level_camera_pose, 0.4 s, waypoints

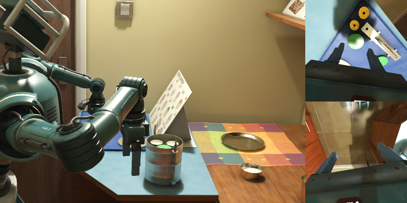R -35 522 1074, 0 100 1, -26 -1 97, 110. L -215 725 1785, 0 100 0, -52 0 85, 62. Base. Camera 797, 1 31 95, 100 -5 0
R491631519500600501474499597110 L446681696500600500448500585062 B500500500

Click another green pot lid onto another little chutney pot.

L446695696500600500448500585065
